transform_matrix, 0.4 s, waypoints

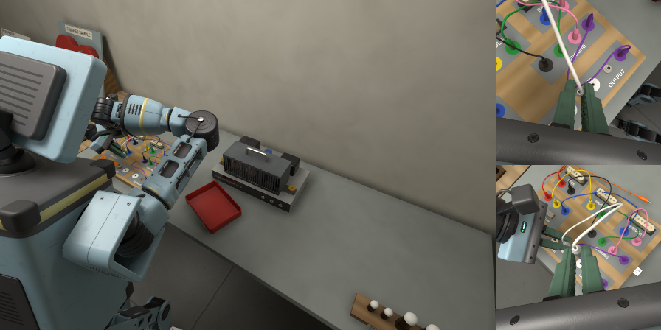R 463 44 270, 50 33 -80, 55 -84 0, 9. L 487 109 128, 13 -57 -81, -98 -22 0, 9. Base. Camera -202 -602 864, 70 16 -70, 22 -98 -1
right matrix: 0.668 0.550 0.502 0.463 0.437 -0.835 0.334 0.044 0.603 -0.003 -0.798 0.270; gripper: 0.009
left matrix: 0.173 -0.977 0.127 0.487 -0.792 -0.215 -0.572 0.109 0.586 -0.002 -0.810 0.128; gripper: 0.009
base: 0.000 0.000 0.000

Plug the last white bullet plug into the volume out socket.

right matrix: 0.668 0.545 0.508 0.451 0.433 -0.839 0.331 0.064 0.606 -0.001 -0.796 0.175; gripper: 0.000
left matrix: 0.150 -0.982 0.116 0.483 -0.800 -0.189 -0.569 0.137 0.581 -0.007 -0.814 0.083; gripper: 0.000
base: 0.000 0.001 0.003
